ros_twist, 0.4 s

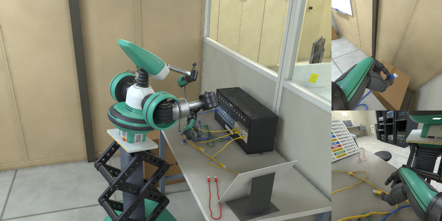R 372 -116 820, 11 -64 -76, -98 -21 4, 14, tips 15 27 124, 15 67 125, 6 43 74, -10 40 66, -22 39 59. L 645 377 992, 58 43 -69, 59 -81 0, 1, tips 21 -35 124, 19 -58 126, 7 -45 63, -10 -43 56, -22 -42 51. Base. Camera -732 -1405 1776, 51 76 -41, 83 -56 0

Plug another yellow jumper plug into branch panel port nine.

right_twist: {linear: {x: 0.000, y: 0.000, z: 0.000}, angular: {x: 0.00, y: 0.00, z: 0.00}}
right_gripper: {position: 0.014}
right_thumb: {thumb_x: 0.000, thumb_y: 0.000, thumb_z: 0.000}
right_index: {index_x: 0.000, index_y: 0.000, index_z: 0.000}
right_middle: {middle_x: 0.000, middle_y: 0.000, middle_z: 0.000}
right_ring: {ring_x: 0.000, ring_y: 0.000, ring_z: 0.000}
right_little: {little_x: 0.000, little_y: 0.000, little_z: 0.000}
left_twist: {linear: {x: 0.000, y: 0.000, z: 0.000}, angular: {x: 0.00, y: 0.00, z: 0.00}}
left_gripper: {position: 0.000}
left_thumb: {thumb_x: -0.003, thumb_y: 0.000, thumb_z: 0.000}
left_index: {index_x: 0.002, index_y: 0.002, index_z: -0.004}
left_middle: {middle_x: 0.000, middle_y: 0.000, middle_z: 0.000}
left_ring: {ring_x: 0.000, ring_y: 0.000, ring_z: 0.000}
left_little: {little_x: 0.000, little_y: 0.000, little_z: 0.000}
cmd_vel: {linear: {x: 0.000, y: 0.000}, angular: {z: 0.000}}
